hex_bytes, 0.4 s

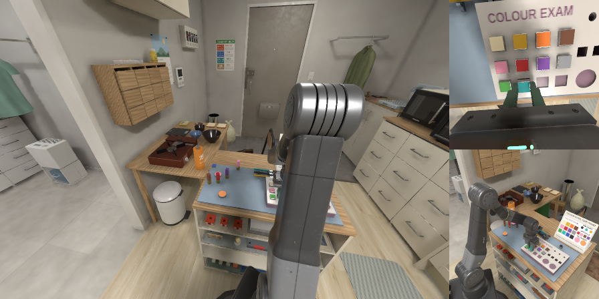R 279 573 500, 1 100 0, 98 -1 -19, 25. Base. Camera 639, 0 52 85, 100 0 0

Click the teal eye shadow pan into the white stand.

7FC8008A4800800800FFC800800800
